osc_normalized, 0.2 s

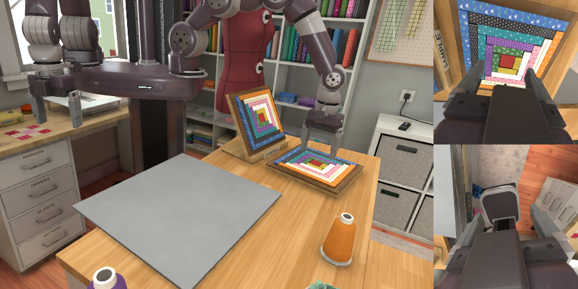R 332 -103 861, 0 0 -100, 0 -100 0, 94. L 148 625 778, 0 1 -100, 57 82 1, 84. Base. Camera 967 407 1130, -90 -11 -41, -15 99 5

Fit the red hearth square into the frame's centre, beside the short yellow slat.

[0.000, 0.000, 0.000, 0.000, 0.000, 0.000, -1.00, -0.030, -0.118, 0.215, -0.006, -0.005, 0.000, -1.00, 0.000, 0.000, 0.000]
